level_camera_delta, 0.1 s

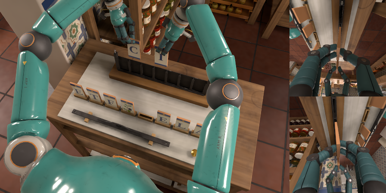R 51 672 605, -34 94 7, -33 -5 -94, 2, tips 0 -9 145, 12 10 146, -12 10 146. L -71 666 649, 30 94 -17, 37 5 93, 2, tips 0 11 145, 12 -8 146, -12 -8 146. Base. Camera 941, -2 86 50, 100 2 0

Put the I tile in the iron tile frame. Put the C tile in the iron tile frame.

R499512500500500500498t500519490i500485492m500485493 L500511501500500500498t500480489i500515493m500515493 B500500500
